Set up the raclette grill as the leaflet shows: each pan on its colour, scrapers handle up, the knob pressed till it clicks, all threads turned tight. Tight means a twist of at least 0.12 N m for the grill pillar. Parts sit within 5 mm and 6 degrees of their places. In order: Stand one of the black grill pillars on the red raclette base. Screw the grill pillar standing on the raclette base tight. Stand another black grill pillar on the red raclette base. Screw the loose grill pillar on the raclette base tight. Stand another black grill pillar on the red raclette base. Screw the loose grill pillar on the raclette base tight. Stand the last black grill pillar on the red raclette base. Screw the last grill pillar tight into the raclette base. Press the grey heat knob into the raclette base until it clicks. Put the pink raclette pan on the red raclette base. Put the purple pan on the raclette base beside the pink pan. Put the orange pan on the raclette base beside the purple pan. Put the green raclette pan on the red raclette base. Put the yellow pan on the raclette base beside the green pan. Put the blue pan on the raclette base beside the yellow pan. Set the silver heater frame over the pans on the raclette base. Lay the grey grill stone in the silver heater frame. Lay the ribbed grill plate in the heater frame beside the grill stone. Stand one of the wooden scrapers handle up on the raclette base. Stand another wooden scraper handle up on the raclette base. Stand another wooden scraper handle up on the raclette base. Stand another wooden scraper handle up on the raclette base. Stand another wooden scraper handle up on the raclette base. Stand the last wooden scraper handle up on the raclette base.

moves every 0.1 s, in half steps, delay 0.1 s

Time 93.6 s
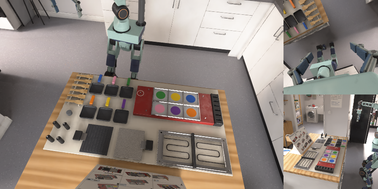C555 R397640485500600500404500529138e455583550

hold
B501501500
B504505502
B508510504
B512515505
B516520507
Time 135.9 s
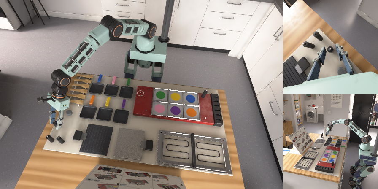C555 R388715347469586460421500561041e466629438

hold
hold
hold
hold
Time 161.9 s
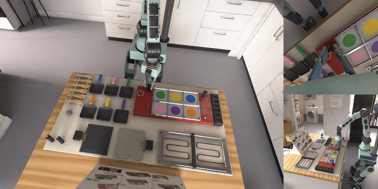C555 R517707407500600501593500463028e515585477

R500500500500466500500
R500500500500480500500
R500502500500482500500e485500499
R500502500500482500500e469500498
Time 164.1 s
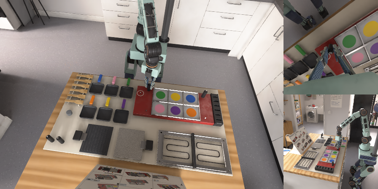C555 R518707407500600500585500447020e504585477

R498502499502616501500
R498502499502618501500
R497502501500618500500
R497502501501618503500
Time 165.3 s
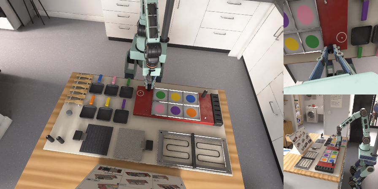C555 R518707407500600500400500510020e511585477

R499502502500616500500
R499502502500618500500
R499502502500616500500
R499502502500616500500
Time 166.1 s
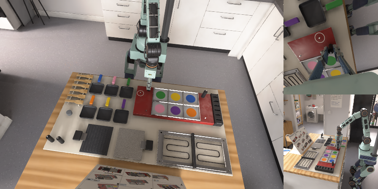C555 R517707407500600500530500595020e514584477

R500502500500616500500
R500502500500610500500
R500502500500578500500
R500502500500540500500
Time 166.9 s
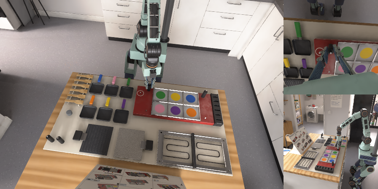C555 R518707407500600500599500517020e516584477

R500504500499520502500e545504499
R498504499501520503500e545506499
R498502499502520501500e544506496
R499502497500514500500e535506497
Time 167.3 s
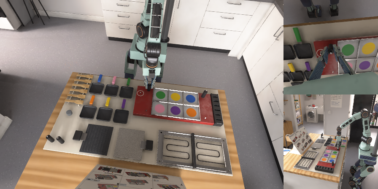C555 R518707407500600500600500502020e524585477

R499502497499508502500
hold
hold
R500500500500500500500
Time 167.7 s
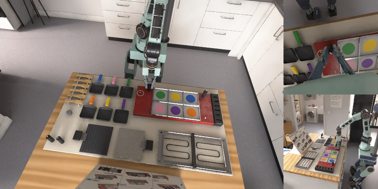C555 R518707407500600501600500496020e528586477

hold
hold
hold
R500500500500500500515
hold
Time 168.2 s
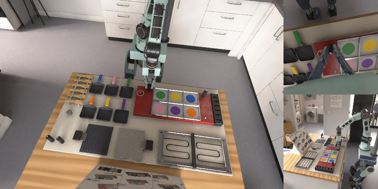C555 R518707407500600501600500496020e528586477

hold
hold
hold
R499494497
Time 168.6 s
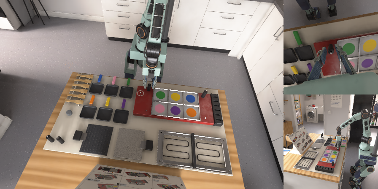C555 R518707407500600501600500496036e528586477

R499484497
R497468497500498500500e497496516
R491454497500494500500e493494521
R475448491504480501500e489496509
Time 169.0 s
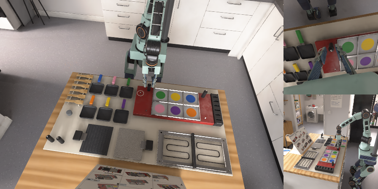C555 R517702407500600500600500497036e528585479

R457446485510464501506
R435454475514448503500
R416462469516434503500
R402466460519426507500
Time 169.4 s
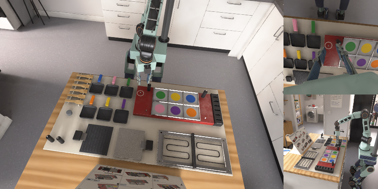C555 R506691403497600507596501528041e526585477

R397470454518422510500
R397472449514422513500
R392470446512424515500
R392470439509426516500
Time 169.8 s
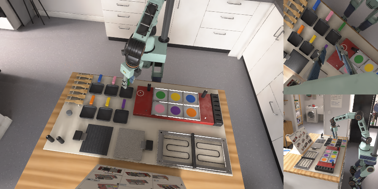C555 R483683393483597515564500577041e527591462

R395470436507426517500
R396470432504428518500
R396470428502430520500
R399474425498434518500
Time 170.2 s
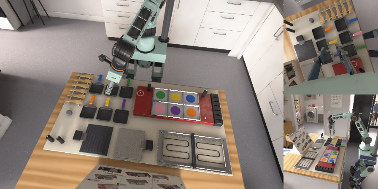C555 R460677378465594506515499599041e522595453

R402474424496436518500
R404472422494436517500
R405472420493438514500
R405474419491440514500
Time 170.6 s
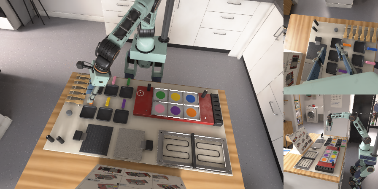C555 R438671362456589486467499594041e513598448

R404476416489442513500
R409474415487442512500
R409474414485444512500
R412482417486448510500
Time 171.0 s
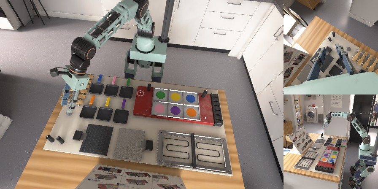C555 R418666344460584462430499571041e497604444

R417492421487450508500
R432518434487460506500
R449548451488470504500
R473584467491482501500
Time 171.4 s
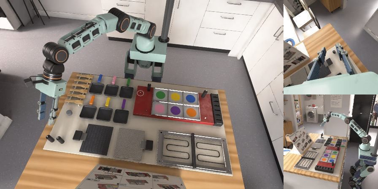C555 R401667329471579445411499545041e475619438

R489614483494492500500
R500620494
R503606499497500501500
R504578499
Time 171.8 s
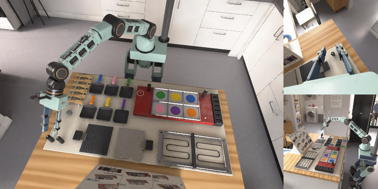C555 R398691326475577441408500539041e469626437

R502552501
R502526501
hold
hold
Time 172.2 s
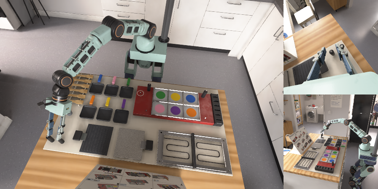C555 R399701326474576441408500539042e468628436

hold
R500500500
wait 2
R503510499
R503520497
R503536497
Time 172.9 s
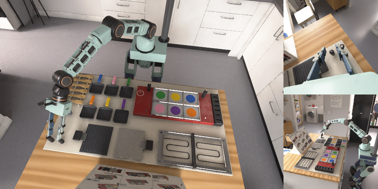C555 R399701326474577441408500539041e468629436

R503546499
R500550500
R498544499499500502500
R500532500
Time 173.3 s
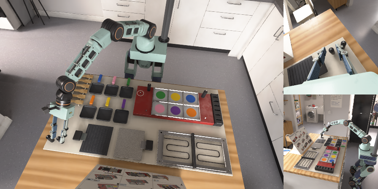C555 R399710326475577441408500539041e467632435

R502520501
hold
hold
R500500500500500500469
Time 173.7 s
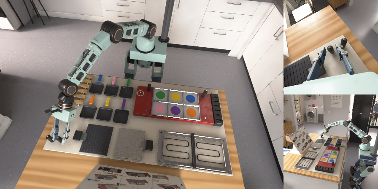C555 R399715326474576441408499539041e466633434

hold
hold
hold
hold
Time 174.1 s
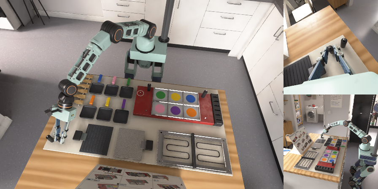C555 R399715326474576441408499539021e466633434

hold
hold
hold
R500490500
R502480501
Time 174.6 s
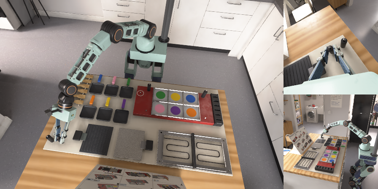C555 R399715326474576441408499539020e466633434

R512468502500498500500
R526462505500494500500
R552460508500488500500
R576462512501482498500
